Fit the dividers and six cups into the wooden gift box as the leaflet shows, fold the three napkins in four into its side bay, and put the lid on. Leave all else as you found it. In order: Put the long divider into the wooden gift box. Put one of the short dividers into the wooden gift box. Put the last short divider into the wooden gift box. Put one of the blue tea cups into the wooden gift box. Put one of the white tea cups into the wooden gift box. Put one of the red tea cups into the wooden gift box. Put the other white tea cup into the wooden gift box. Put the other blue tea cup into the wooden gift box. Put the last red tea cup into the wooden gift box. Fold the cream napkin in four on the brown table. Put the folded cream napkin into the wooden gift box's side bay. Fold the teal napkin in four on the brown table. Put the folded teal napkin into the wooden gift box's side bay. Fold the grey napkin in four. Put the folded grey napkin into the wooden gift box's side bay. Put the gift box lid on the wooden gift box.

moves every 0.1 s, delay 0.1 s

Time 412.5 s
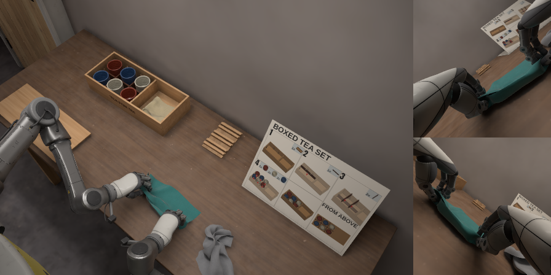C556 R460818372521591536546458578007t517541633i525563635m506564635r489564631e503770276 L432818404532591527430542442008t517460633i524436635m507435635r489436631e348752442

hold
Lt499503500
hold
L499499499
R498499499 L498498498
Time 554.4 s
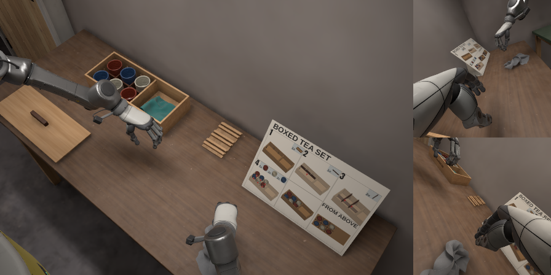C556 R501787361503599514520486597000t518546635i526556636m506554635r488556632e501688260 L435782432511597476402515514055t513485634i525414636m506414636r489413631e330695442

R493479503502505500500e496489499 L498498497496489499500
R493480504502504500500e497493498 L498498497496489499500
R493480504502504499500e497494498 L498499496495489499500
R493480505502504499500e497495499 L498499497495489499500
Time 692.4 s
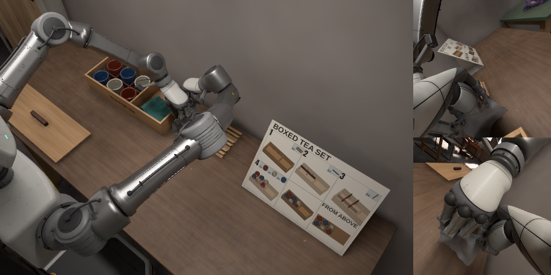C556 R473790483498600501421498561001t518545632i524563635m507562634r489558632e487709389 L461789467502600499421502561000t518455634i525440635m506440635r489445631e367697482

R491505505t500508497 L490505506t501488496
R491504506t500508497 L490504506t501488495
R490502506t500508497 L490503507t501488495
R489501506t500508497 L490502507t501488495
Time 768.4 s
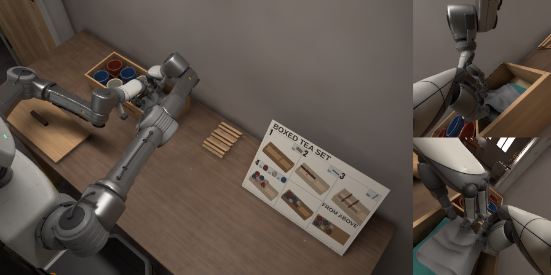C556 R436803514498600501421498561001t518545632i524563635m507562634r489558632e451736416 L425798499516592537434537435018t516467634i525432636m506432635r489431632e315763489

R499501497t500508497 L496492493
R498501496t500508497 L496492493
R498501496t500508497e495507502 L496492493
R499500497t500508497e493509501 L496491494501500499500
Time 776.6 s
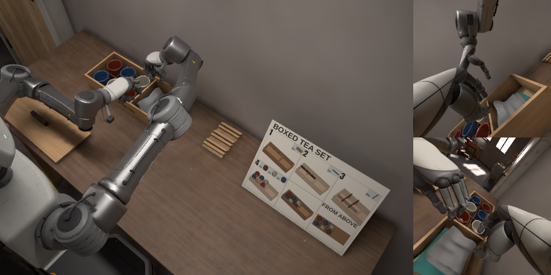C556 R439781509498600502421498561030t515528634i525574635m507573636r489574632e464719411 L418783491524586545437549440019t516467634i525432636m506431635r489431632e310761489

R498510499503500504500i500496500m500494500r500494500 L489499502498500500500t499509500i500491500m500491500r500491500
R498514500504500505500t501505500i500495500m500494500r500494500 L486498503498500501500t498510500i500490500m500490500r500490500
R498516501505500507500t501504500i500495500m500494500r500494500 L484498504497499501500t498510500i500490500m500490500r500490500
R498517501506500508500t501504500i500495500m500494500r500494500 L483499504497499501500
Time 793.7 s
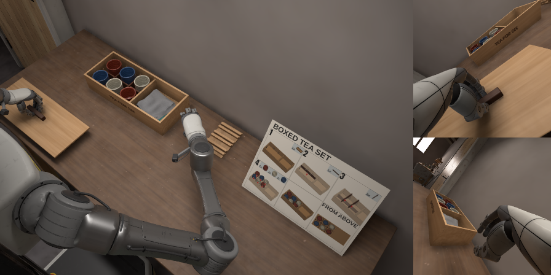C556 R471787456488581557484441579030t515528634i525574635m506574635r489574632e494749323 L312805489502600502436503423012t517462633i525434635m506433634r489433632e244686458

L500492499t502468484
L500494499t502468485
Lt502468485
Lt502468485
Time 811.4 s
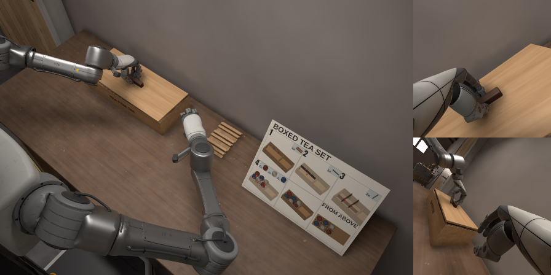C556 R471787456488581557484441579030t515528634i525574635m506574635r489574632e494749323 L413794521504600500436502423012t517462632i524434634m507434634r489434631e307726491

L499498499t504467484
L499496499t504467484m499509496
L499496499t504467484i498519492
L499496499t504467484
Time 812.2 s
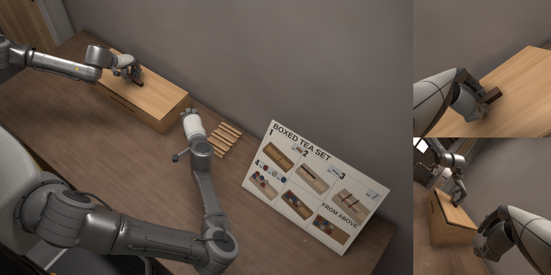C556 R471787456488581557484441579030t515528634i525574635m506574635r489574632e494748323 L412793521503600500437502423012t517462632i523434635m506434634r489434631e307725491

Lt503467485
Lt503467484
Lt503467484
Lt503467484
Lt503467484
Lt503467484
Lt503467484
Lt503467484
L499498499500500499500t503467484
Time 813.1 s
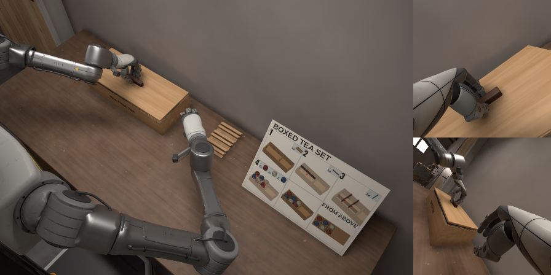C556 R471787456488581557484441579030t515528634i525574635m506574635r489574632e494749323 L412793521504600500437502423012t517462633i523434635m506434634r489434631e307725491

Lt503467484
L499498499500501499500t503467484
L500498499500501499500t503467484
Lt503467484
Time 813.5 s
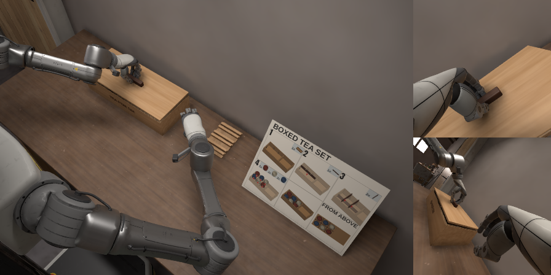C556 R471787456488581557484441579030t515528634i525574635m506574635r489574632e494749323 L412793521505600499436503423012t517462633i523434635m506434634r489434631e306725491

Lt503467484
Lt503467484
Lt503467484
Lt503467484
Lt503467484
Lt503467484
Lt503467484
Lt503467484
Lt503467484
Lt503467484
L499498498500501499500t502467484
Lt502467484
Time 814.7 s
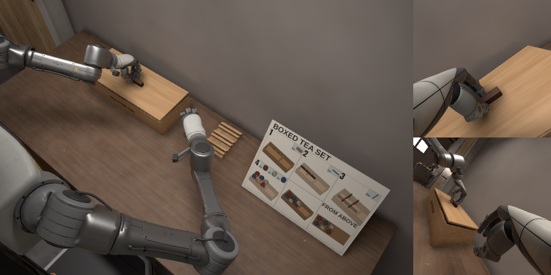C556 R471788456488581557484441579030t515528634i525574635m506574635r489574632e494749323 L412793521506600499436503424012t517462633i523434635m506434634r489434631e306726491

Lt502467484m500509496
Lt502467484
Lt502467484
L500499499t502467484
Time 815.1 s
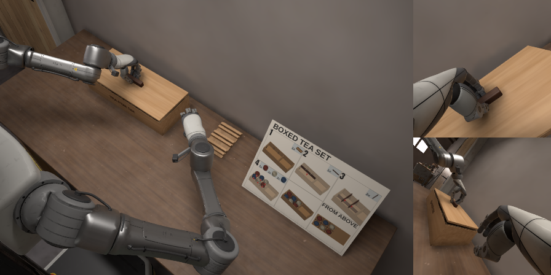C556 R471788456488581557484441579030t515528634i525574635m506574635r489574632e494749323 L412794521506600499435503424012t517462633i523434635m506434634r489434631e305726491

Lt502467484
L499500499t502467484
Lt502467484
L499500499t502467484
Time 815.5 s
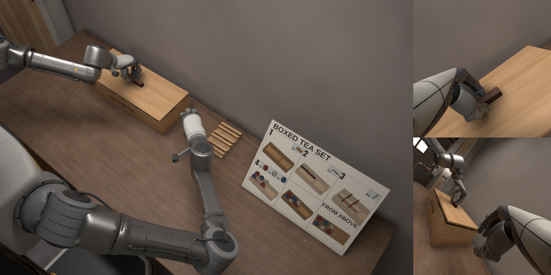C556 R471788456488581557484441579030t515528634i525574635m506574635r489574632e494749323 L412794521506600499435503424012t517462633i523434635m506434634r489434631e306726490

Lt502467484
L499500498t502468484
L499500498t502468484
L500500499t502467484
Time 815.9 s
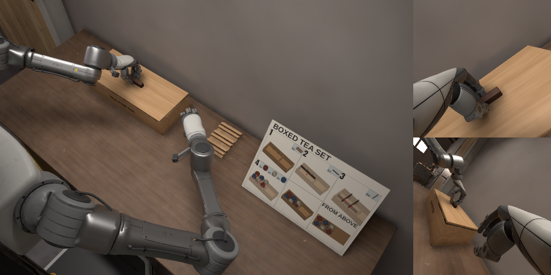C556 R471788456488581557484441579030t515528634i525574635m506574635r489574632e494749323 L412795521506600499435503424012t517462633i523434635m506434634r489434631e305727490

L500500499t502468484
L499500499t502468484
Lt502468484
Lt502468484
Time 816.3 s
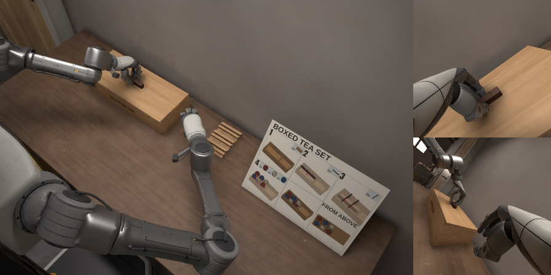C556 R471788456488581557484441579030t515528634i525574635m506574635r489574632e494749323 L412796521506600499435503424012t517462633i523434635m506434634r489434631e306727490

Lt502468484
Lt502468484
Lt502468484
Lt502468485
Lt502468485
L500499499t502468484
L500501499t502468484
L499502499t502468484
L499503499t502468484
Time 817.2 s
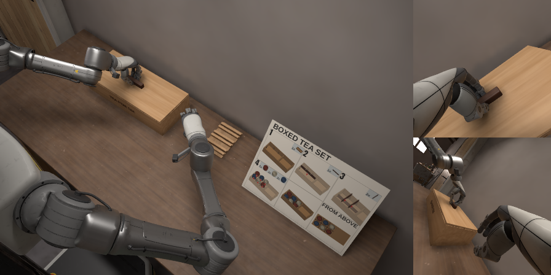C556 R471787456488581557484441579030t515528634i525574635m506574635r489574632e494749323 L412796521506600499435504424012t517462633i523434635m506434634r489434631e306727490

L499504499t501468485
L499506499t501468485
L499507499t501468484
L499508499t501468484
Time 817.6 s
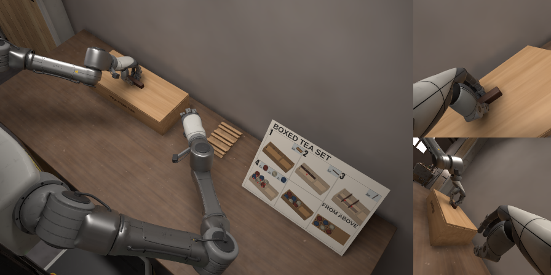C556 R471787456488581557484441579030t515528634i525574635m506574635r489574632e494749323 L412796521506600500435504424011t517462633i523434635m506434634r489435631e306728490

L499509499t501468484
L499510499t501468484r500504499
Lt501467484
Lt504467485r500505498
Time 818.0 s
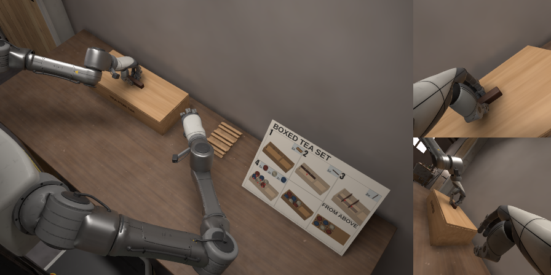C556 R471787456488581557484441579030t515528634i525574635m506574635r489574632e494749323 L412796521506600500435504424011t517462632i523434634m506434634r489435631e306728490

Lt504467485
Lt504467485
Lt504467484
Lt504467484
Lt504467485
Lt504467485
L499509498t504467485
L499507498t504467485
L499505498t504467484
L499502498t504467484
L499500498t504467484
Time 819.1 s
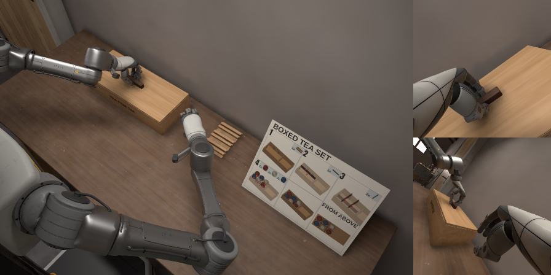C556 R471788456488581557484441579030t515528634i525574635m506574635r489574632e494749323 L412796521506600500435504424012t517462632i523434634m506434634r489435631e306728490

L499498498t504467484
L499497498t504467484
L499496499t504467484
L499496499t504467484
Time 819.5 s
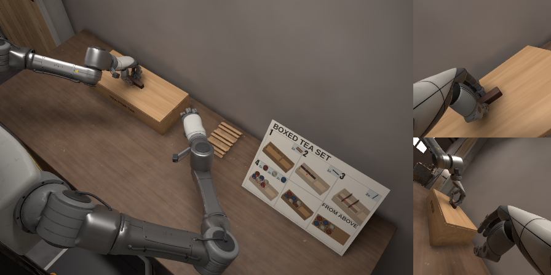C556 R471788456488581557484441579030t515528634i525574635m506574635r489574632e494749323 L412796521506600499435503424012t517462632i523434634m506434634r489435631e306727490

Lt504467484
Lt504467484
Lt504467484
Lt504467484
Lt504467484
Lt504467484
Lt504467484
Lt504467484
L500500499t504467484
L500501499t504467484
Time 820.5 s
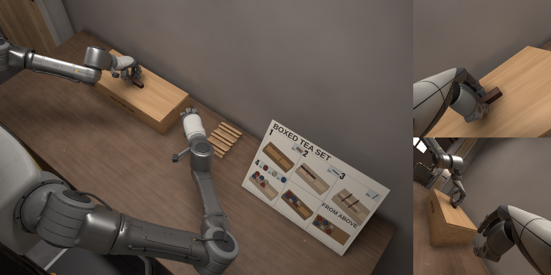C556 R471787456488581557484441579030t515528634i525574635m506574635r489574632e494749323 L412796521506600499435503424012t517462632i523434634m506434634r489435631e306727490

L499502499t504467484
L499502499t504467484
L499503499t504467484e503501500
L499504499t504467484e503501500
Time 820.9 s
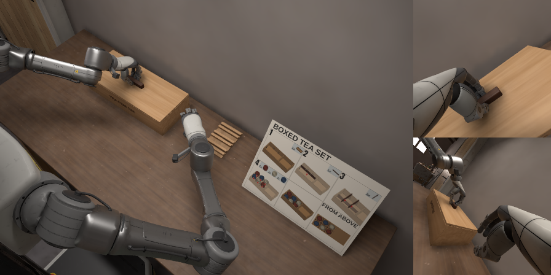C556 R471787456488581557484441579030t515528634i525574635m506574635r489574632e494749323 L412796521506600500435504424012t517462632i523434634m506434634r489435631e306728490

Lt504467484e503502500
L499502499t504467484
L499501499t504467484
L499499499t504467484
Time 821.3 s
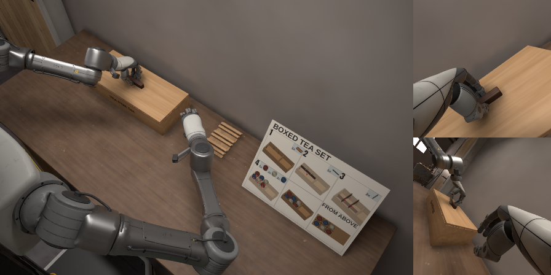C556 R471787456488581557484441579030t515528634i525574635m506574635r489574632e494749323 L412796521506600500435504424012t517462632i523434634m506434634r489435631e306727490

Lt504467484
L499499499t504467484
Lt504467484
Lt504467484
Lt504467484
Rt499497500i500503500m500503500r500503500 Lt502479492i499512496m500505498r500503499
Rt499493500i500507500m500506500r500507500 Lt500496499i500502500m500501500r500501500
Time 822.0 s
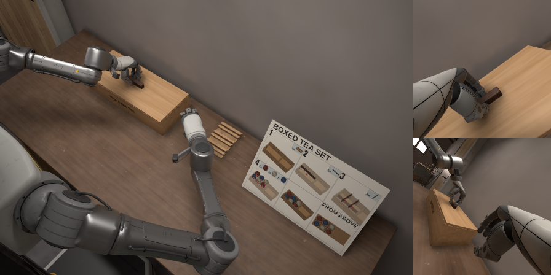C556 R471787456488581557484441579033t515526634i525575635m506576635r489576632e494749323 L412796521506600499435503424012t517463632i523434635m506434634r488435631e306727490

Rt498490500i500510500m500509500r500510500 Lt500501500i500499500m500499500r500499500
Rt498489500i500511500m500510500r500511500
Rt498489500i500510500m500511500r500511500 Lt500500499m500499500r500499500
Rt498489499i500510500m500511500r500511500 Lt500501500i500499500m500499500r500499500
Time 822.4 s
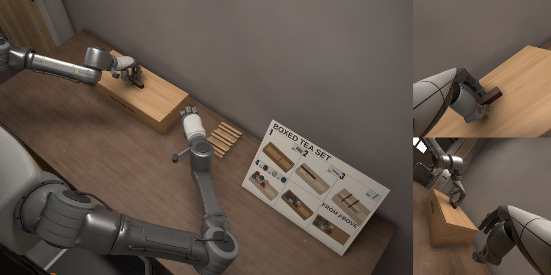C556 R471787456488581557484441579056t513515634i525587635m506587635r489588632e494749323 L412796521506600499435503424016t516465633i523432635m506432634r488433631e306727490

Rt498489499i500511500m500511500r500510500 Lt499503500i500496500m500496500r500496500
Rt498489500i500511500m500511500r500510500 Lt498510501i500490500m500492500r500490500
Rt498490500i500511500m500511500r500510500 Lt498513501i501488500m500489500r500489500
Rt498490500i500510500m500511500r500511500 Lt498514501i501488501m500488501r500488500
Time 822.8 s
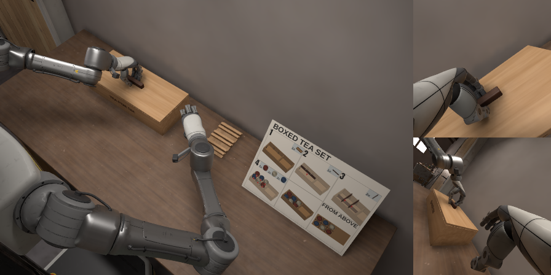C556 R471787456488581557484441579088t510499634i525603635m506603635r489603632e494749323 L412796521506600499435503424037t515475633i524421635m506422635r488422631e306727490

Rt498490499i500509500m500510500r500511499 Lt497516501i501489501m500488501r500488500
Rt499492499i499504500m500508500r500508499 Lt497518500i501489500m500488500r500488500
Ri500504499 Lt497520499i500489500m500489500r500488500
Ri500502500 Lt497520498i500489500m500489500r500489500
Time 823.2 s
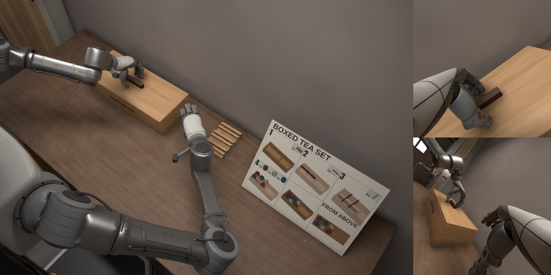C556 R471787456488581557484441579104t509490633i525611635m506613635r488613631e494749323 L412796521506600499435503424072t511496633i525406636m506407635r488407631e306727490

Ri500502500 Lt497519497i500489500m500489500r500489500
Lt498517497i500489500m500489500r500490500
Lt499505500i500492500m500489500r500490500
Lt500499502i500491499m500489500r500490500
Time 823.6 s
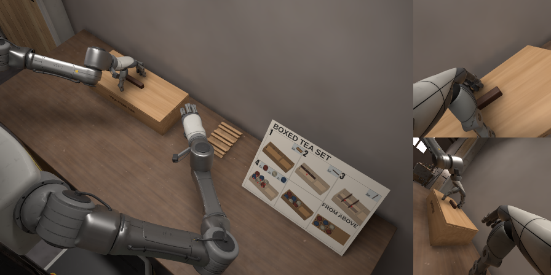C556 R471787456488581557484441579104t509489633i525612635m506613635r488613631e494749323 L412796521506600499435503424103t509512631i525393636m506393635r488393632e306727490

Lt500497502r500492500
hold
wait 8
L499498499
hold
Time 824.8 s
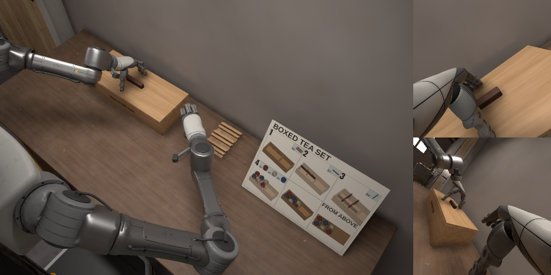C556 R471787456488581557484441579104t509489633i525612635m506613635r488613631e494749323 L412796521506600499435503424104t509510633i525388635m506387635r488387632e306727490

L500497499
L500497499
L499496499
R500498498 L499495499
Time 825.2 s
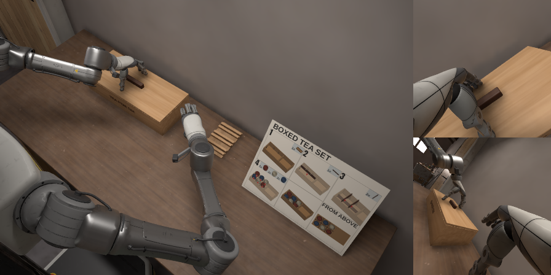C556 R471787456488581557484441579104t509489633i525612635m506613635r488613631e494749323 L412795521506600499435503424104t509510633i525388635m506387635r488387632e306727490

R500497496 L499493499
R500496494 L500491499
R500495493 L500488499
R500494493 L500484499
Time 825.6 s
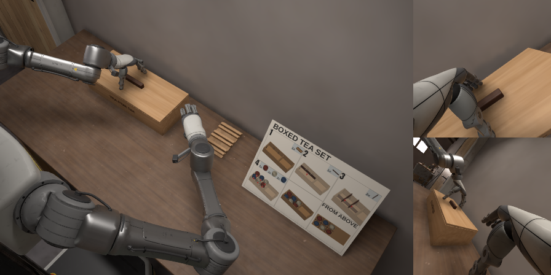C556 R472786454488581557484441579104t509489633i525612635m506613635r488613631e495747321 L412792521506600499435503424104t509510633i525388635m506387635r488387632e305725491

R500494493 L499480499
R501494492 L498478498e500485504
R501494492 L496478496
R500494492 L494481492
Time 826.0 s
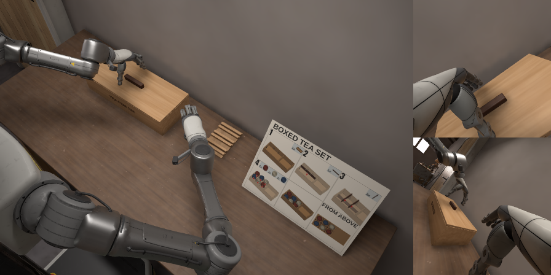C556 R472784451488581557484441579104t509489633i525612635m506613635r488613631e496745318 L412784520506600500435504424104t509510633i525388635m506387635r488387632e304719492

R500494492 L491484489
R500494492 L489486485
R500494493 L487488483
R500494493 L486490482500500500500
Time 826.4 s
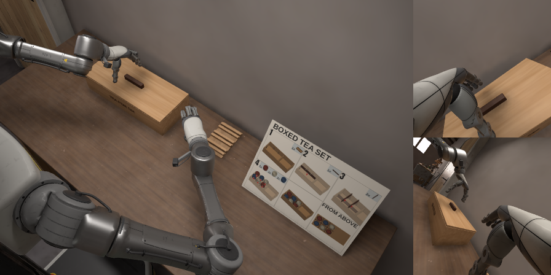C556 R472782448488581557484441579104t509489633i525612635m506613635r488613631e497743315 L407777514506600500435504424104t509510633i525388635m506387635r488387632e298716492

R500495492 L487490483
R500495492 L487489482
R500494492 L487489482
R501494492 L486490482e491489499
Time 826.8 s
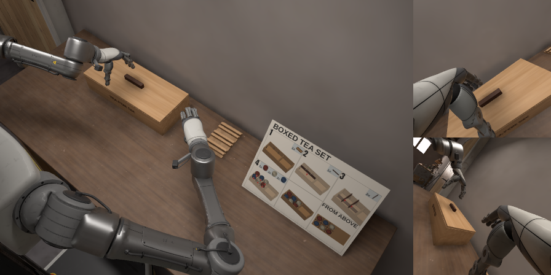C556 R473780445488581557484441579104t509489633i525612635m506613635r488613631e497741312 L402773507506600500435504424104t509510633i525388635m506387635r488387632e292713490

R501494492 L486490483e491488499
R500494493 L487489483e491492498
R500495493 L487489482
R500495492 L486489482
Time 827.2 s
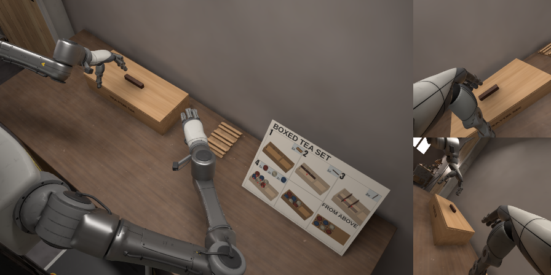C556 R473778442488581557484441579104t509489633i525612635m506613635r488613631e498739309 L397769501506600500435504424104t509510633i525388635m506387635r488387632e287709489

R500494492 L487490483
R500494493 L488491484
R501495494 L489492486
R500497495 L491493489
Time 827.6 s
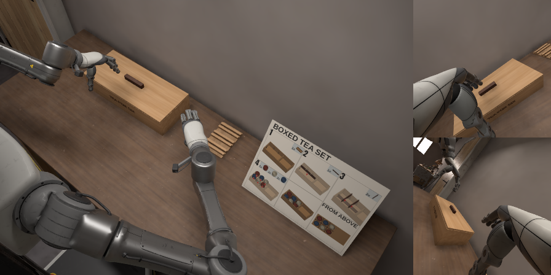C556 R473775439488581557484441579104t509489633i525612635m506613635r488613631e498737306 L391764493506600500435504424104t509510633i525388635m506387635r488387632e282707488

R499498497 L494495492
hold
R500499499
hold
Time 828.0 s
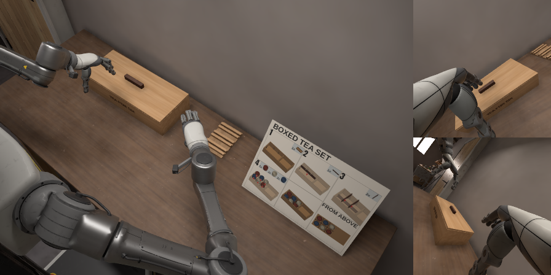C556 R473775438488581557484441579104t509489633i525612635m506613635r488613631e498737306 L389763491506600500435504424104t509510633i525388635m506387635r488387632e281706487

hold
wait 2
R499499500
hold
hold
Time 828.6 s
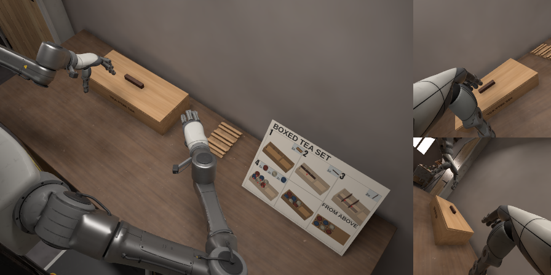C556 R473775439488581557484441579104t509489633i525612635m506613635r488613631e498737306 L389763491506600500435504424104t509510633i525388635m506387635r488387632e281706487

R499499499
hold
hold
hold
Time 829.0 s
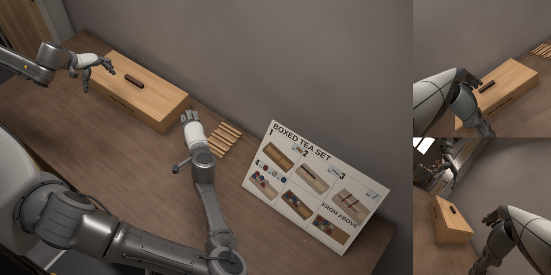C556 R473775439488581557484441579104t509489633i525612635m506613635r488613631e498737306 L389763491506600500435504424104t509510633i525388635m506387635r488387632e281706487

hold
hold
hold
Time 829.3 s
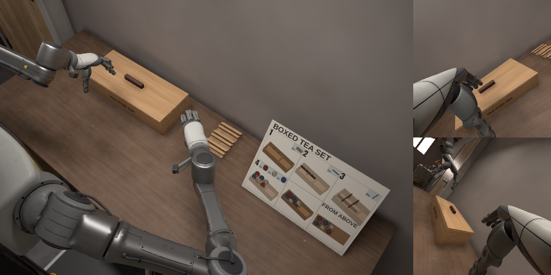C556 R473775439488581557484441579104t509489633i525612635m506613635r488613631e498737306 L389763491506600500435504424104t509510633i525388635m506387635r488387632e281706487

hold
hold
hold
hold
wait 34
done
